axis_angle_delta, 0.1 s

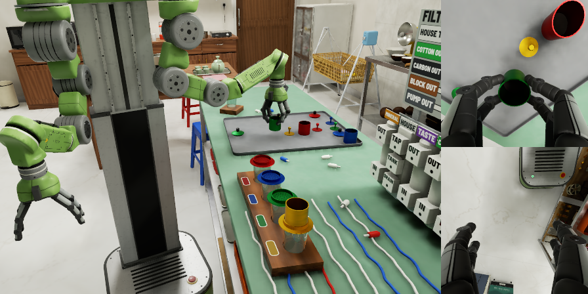R 357 -286 58, 0 0 -100, 0 100 0, 126, tips 18 -74 147, 18 74 147, -18 74 147, -18 -74 147. L 42 593 85, 0 0 -100, 90 43 0, 33, tips 19 24 146, 18 -25 146, -18 -24 146, -18 25 146. Base. Camera 1167 -124 579, -84 34 -42, 39 92 -4

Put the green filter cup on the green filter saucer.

right position: 0.0 0.0 0.0; rotation: 0.97 -0.24 0.05 0.1
left position: 4.8 -0.8 1.2; rotation: -0.01 0.00 -1.00 7.1; gripper: 1.8; thumb: -0.1 -1.3 -0.4; index: 0.0 1.9 -0.6; middle: 0.0 1.8 -0.6; ring: 0.0 -2.0 -0.7
base: 0.0 0.0 0.0
